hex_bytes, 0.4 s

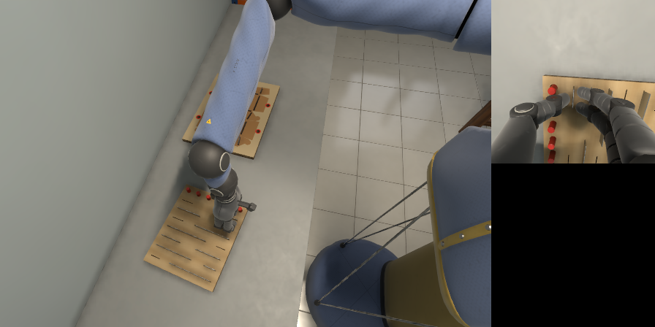R -81 868 306, 0 100 0, -38 0 -93, 11, tips 0 -17 177, 15 16 178, -15 16 178. Base. Camera 904, -3 86 50, 100 4 0

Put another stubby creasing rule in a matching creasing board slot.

8007FE808800800800FCB8008407FE8007C57FF8007CB800800800800
